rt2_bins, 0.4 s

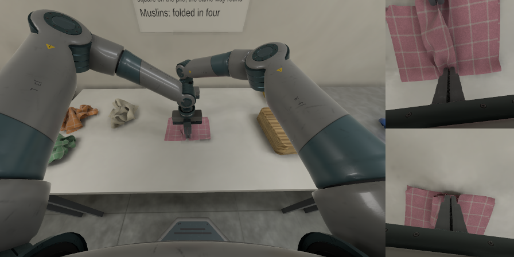R 713 31 44, -3 0 -100, 3 -100 0, 2. L 565 25 25, 5 0 -100, 3 -100 0, 2. Base. Head 0 49. Camera 135 0 575, 66 0 -75, 0 -100 0

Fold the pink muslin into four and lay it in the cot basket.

0 129 127 125 128 128 128 231 128 128 123 127 128 128 230 128 128 128 128 128
